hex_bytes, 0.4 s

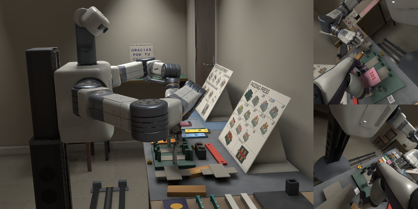R 35 423 1308, -2 100 0, -54 -1 84, 33, tips 15 14 109, 15 81 110, 6 43 74, -10 41 66, -21 39 59. L 48 403 1530, 1 100 0, -6 0 100, 45, tips 15 -16 124, 23 -76 125, 6 -76 125, -10 -42 56, -22 -42 51. Base. Camera 1328, -1 21 98, 100 3 0

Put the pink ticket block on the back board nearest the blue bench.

8D86A583A80A7E9474A6C80080080080080080080080080080080080080080080091A6F09AD8047F37D7AF4800800800800800800800800800800800800800800800800800800
